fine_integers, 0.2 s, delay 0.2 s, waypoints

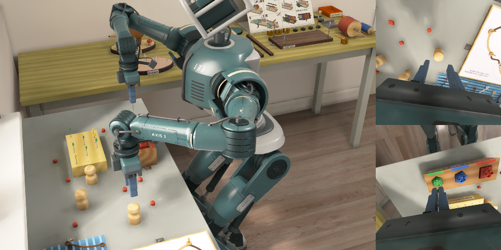R 314 -134 161, 0 0 -100, 0 100 0, 4. L 427 322 132, 0 -1 -100, -2 100 -1, 44. Base. Camera 588 1346 970, -26 -81 -53, -95 33 -2
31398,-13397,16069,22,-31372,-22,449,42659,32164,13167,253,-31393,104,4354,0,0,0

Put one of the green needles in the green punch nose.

31398,-13397,11569,94,-31413,-73,77,42683,32163,13137,199,-31420,60,4354,30,-20,3
